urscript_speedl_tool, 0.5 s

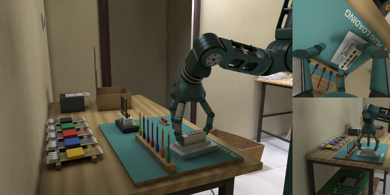R 116 238 635, -1 100 0, 50 0 -87, 91, tips 0 -55 152, 46 27 152, -46 27 152. Base. Camera 302, 0 21 98, 100 1 0

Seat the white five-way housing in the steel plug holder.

speedl(in_tool([0.000, 0.000, 0.015, 0.00, 0.00, 0.00]), a=5)
rq_move(124)
set_thumb([0.000, 0.000, 0.000])
set_index([0.000, 0.000, 0.000])
set_middle([0.000, 0.000, 0.000])
set_base([0.000, 0.000, 0.000])
